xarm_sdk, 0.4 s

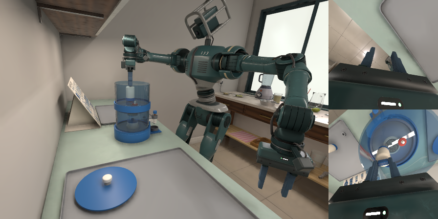R 534 -78 290, 0 0 -100, 40 92 0, 29. L 428 617 84, 1 0 -100, 42 -91 1, 46. Base. Camera 913 716 407, -59 -75 -28, -80 60 6
right.set_servo_cartesian([534.4, -78.4, 289.7, -179.7, 0.1, 156.7])
right.set_gripper_position(228)
left.set_servo_cartesian([428.4, 617.2, 84.3, 179.5, -0.4, 24.7])
left.set_gripper_position(358)
base.move(0.0, 0.0, 0.0)

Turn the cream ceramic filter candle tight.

right.set_servo_cartesian([534.4, -78.4, 273.5, -179.3, 0.3, 113.3])
right.set_gripper_position(0)
left.set_servo_cartesian([429.0, 617.3, 83.8, 179.5, -0.3, 24.7])
